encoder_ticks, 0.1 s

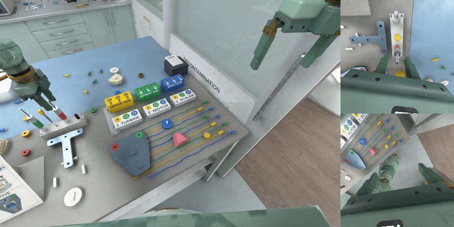R joints 133 56 -108 110 158 -121 94, 387 -276 406, 0 0 -100, 0 -100 0, 110. L joints 93 53 -104 65 123 -93 140, 529 446 167, 0 1 -100, 98 18 0, 42. Torso joints 461. Base. Head -4 51. Camera 107 -5 592, 62 -4 -78, -6 -100 0
3562,2684,818,3299,3843,671,3115,110,3103,2649,863,2790,3452,994,3639,42,461,0,0,2048,2006,2633

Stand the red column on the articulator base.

3562,2684,818,3299,3843,671,3115,110,3068,2637,858,2770,3431,1044,3612,42,461,0,0,2048,2006,2633
